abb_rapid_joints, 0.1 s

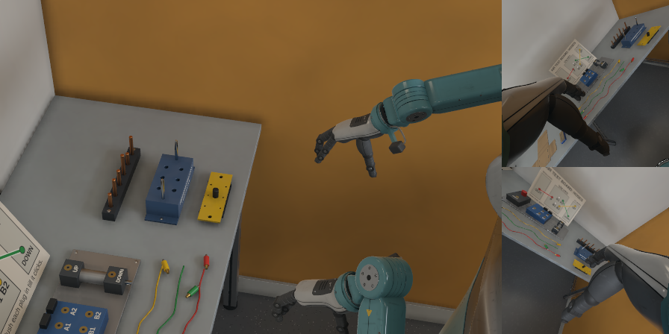R joints 8 89 -22 117 59 -46 40, 408 -421 370, 0 0 -100, 100 0 0, 96, tips 15 -12 123, 21 106 124, 4 106 125. L joints 24 -4 -56 119 -14 -114 49, 345 -21 352, 0 0 -100, -100 0 0, 96, tips 15 12 123, 21 -106 124, 4 -106 125. Torso joints 542. Base. Camera 162 862 1565, 24 -69 -69, -93 -37 4
T_ROB_R: MoveAbsJ [8.3,88.7,-22.3,117.2,58.5,-46.3,39.9], vmax, fine, tool0;
T_ROB_R: g_MoveTo 96.0;
T_ROB_R: Set_thumb [15.0,-12.0,123.1];
T_ROB_R: Set_index [21.2,105.6,124.3];
T_ROB_R: Set_middle [4.0,106.3,125.3];
T_ROB_L: MoveAbsJ [24.5,-3.6,-56.1,119.2,-14.3,-114.0,49.3], vmax, fine, tool0;
T_ROB_L: g_MoveTo 96.0;
T_ROB_L: Set_thumb [15.2,12.0,123.1];
T_ROB_L: Set_index [21.2,-105.6,124.3];
T_ROB_L: Set_middle [4.1,-106.2,125.3];
Set_torso [542.1];
Set_base [0.0,0.0,0.0];

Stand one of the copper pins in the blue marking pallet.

T_ROB_R: MoveAbsJ [8.5,88.0,-22.2,116.8,58.7,-46.8,39.2], vmax, fine, tool0;
T_ROB_L: MoveAbsJ [24.6,-3.7,-56.0,118.9,-14.2,-113.8,49.2], vmax, fine, tool0;
Set_base [19.3,-18.7,0.7];
